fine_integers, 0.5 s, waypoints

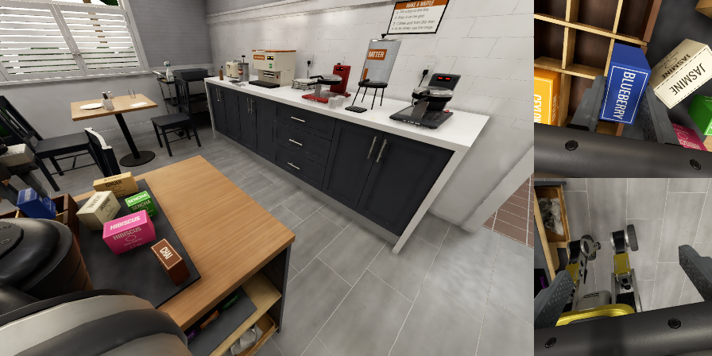R 291 -179 266, 0 0 -100, 0 -100 0, 110. L 62 738 159, 2 7 -100, 97 -24 0, 35. Base. Head 35 35. Camera 112 51 470, 66 47 -58, 58 -81 0
29062,-17894,26601,-31394,8,4,11000,6153,73806,15935,-24400,-19043,-968,3511,0,0,0,6181,6191

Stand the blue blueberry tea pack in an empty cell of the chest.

29085,-17860,26607,-31395,7,4,11000,6362,73769,12823,-24408,-19039,-956,3307,4,-4,-1,6176,6192
